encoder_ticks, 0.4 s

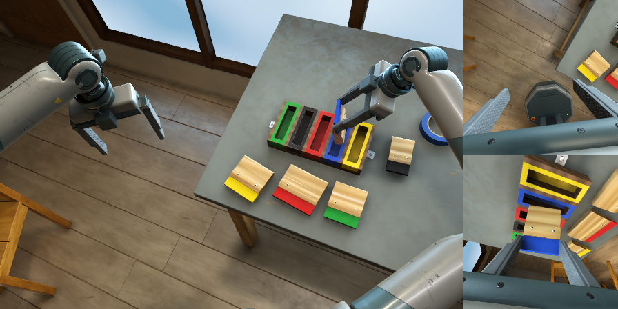R joints 110 74 -101 82 121 -80 -56, 610 -510 967, 24 48 -84, -90 44 0, 74. L joints 131 11 -111 78 -49 89 -121, 599 10 1111, 0 0 -100, 0 -100 0, 128. Torso joints 572. Camera 112 -230 1837, 47 3 -88, -21 -97 -14
3301,2895,902,2982,3424,1133,1409,74,3536,2171,785,2935,1494,3058,672,128,572

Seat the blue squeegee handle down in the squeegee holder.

3250,2997,914,3046,3491,1275,1424,55,3535,2171,785,2934,1493,3058,671,128,572
